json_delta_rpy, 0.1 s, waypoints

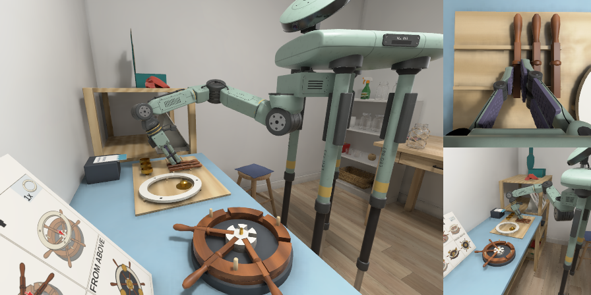R 674 -107 841, -45 -13 -88, -29 96 0, 11. Base. Camera 577 770 1144, -13 -95 -28, -99 13 0

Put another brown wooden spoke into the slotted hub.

{"arm": {"position": {"x": -2.9, "y": 4.9, "z": 34.3}, "rotation": {"roll": 0.0, "pitch": -0.1, "yaw": 0.5}, "grip": 0.05}, "base": {"forward": -0.1, "left": 0.3, "turn_left": 0.0}}
